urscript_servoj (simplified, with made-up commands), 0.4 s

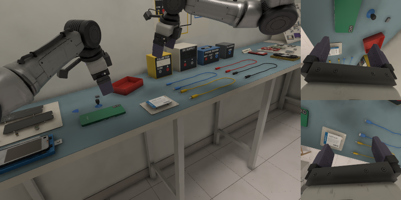R joints 23 35 -62 131 23 -93 26, 341 -99 1049, 31 15 -94, 69 -71 12, 94. L joints -18 22 -29 133 4 -89 138, 269 150 984, 30 -11 -95, 94 22 27, 94. Torso joints 574. Base. Camera -333 115 1193, 87 -18 -45, -25 -96 -9
right: servoj([0.4055, 0.6085, -1.0802, 2.2900, 0.4060, -1.6216, 0.4583])
right: rq_move(0)
left: servoj([-0.3057, 0.3805, -0.5076, 2.3157, 0.0760, -1.5453, 2.4133])
left: rq_move(0)
set_torso([0.574])
set_base([0.000, 0.000, 0.0000])

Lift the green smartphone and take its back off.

left: servoj([-0.2692, 0.3553, -0.5122, 2.2465, 0.0986, -1.5926, 2.4006])
set_base([0.000, 0.000, -0.0006])
